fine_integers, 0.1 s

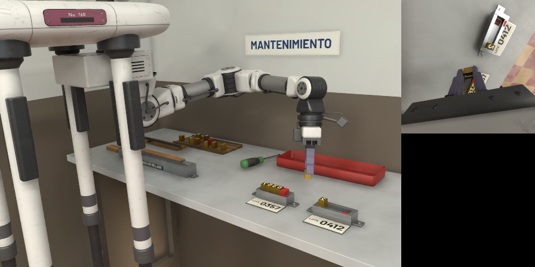R 507 -427 95, -14 -8 -99, -79 -59 17, 21. Base. Camera -375 -974 476, 64 72 -25, 74 -67 -5
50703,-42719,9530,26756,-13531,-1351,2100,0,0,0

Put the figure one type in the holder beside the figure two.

48231,-48091,9202,24336,-17262,-1744,0,-1,1,0
